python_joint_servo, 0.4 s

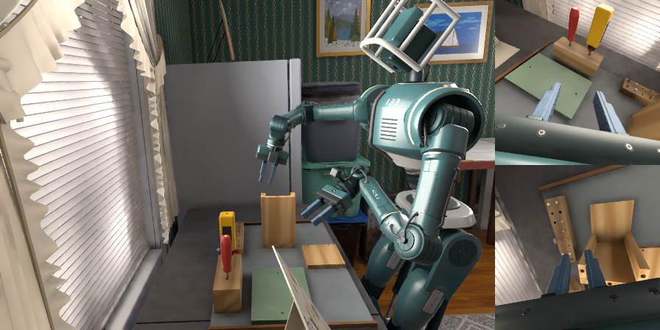R joints 84 42 -89 108 -109 81 -24, 492 -150 988, 28 2 -96, -96 -2 -28, 22. L joints 19 22 -72 129 -38 -110 76, 372 109 936, 82 29 -50, 34 -94 0, 52. Torso joints 445. Base. Camera 555 1122 1351, 0 -97 -23, -100 1 -4
right.servo_j([1.474, 0.730, -1.556, 1.882, -1.908, 1.412, -0.421])
right.gripper.move(0.022)
left.servo_j([0.338, 0.389, -1.248, 2.256, -0.655, -1.927, 1.322])
left.gripper.move(0.052)
torso.move(0.445)
base.move(0.000, 0.000, 0.000)

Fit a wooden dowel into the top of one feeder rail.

right.servo_j([1.435, 0.706, -1.689, 1.759, -2.038, 1.220, -1.037])
left.servo_j([0.336, 0.390, -1.249, 2.253, -0.655, -1.923, 1.325])
torso.move(0.446)
